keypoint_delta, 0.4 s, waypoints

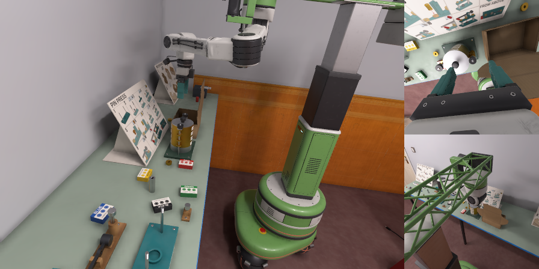R -58 322 1069, 0 100 0, 15 0 99, 77. Base. Camera 586, 5 44 90, 99 -10 0

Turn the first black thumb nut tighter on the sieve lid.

R500500500497500482501500516
